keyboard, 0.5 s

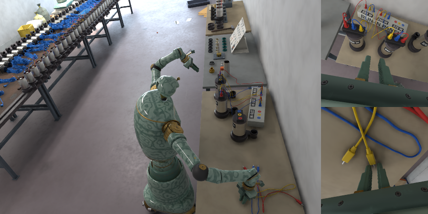R 254 1411 823, -23 97 -11, 41 0 -91, 14. L 124 1041 1770, 64 77 -9, -13 -1 -99, 20. Base. Camera 1428, -10 61 79, 99 17 0

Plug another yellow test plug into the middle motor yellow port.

R> d2 r14 k1 z6
